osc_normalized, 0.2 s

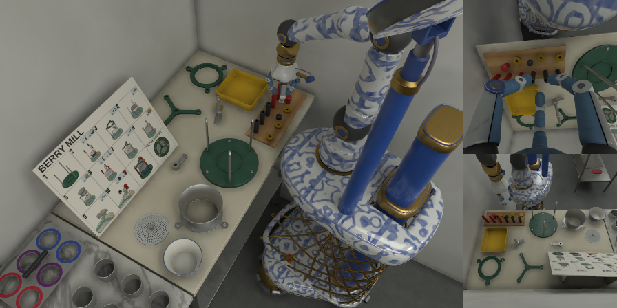R 326 -18 179, -1 0 -100, 39 92 0, 31, tips 0 -24 147, 20 12 147, -20 12 146. Base. Camera -193 838 1222, 38 -44 -82, -75 -66 1

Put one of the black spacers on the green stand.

[0.079, 0.138, -0.246, -0.008, -0.004, -0.035, 0.56, 0.000, 0.000, 0.000, 0.000, 0.000, 0.000, 0.000, 0.000, 0.000, 0.000, 0.000, 0.000]
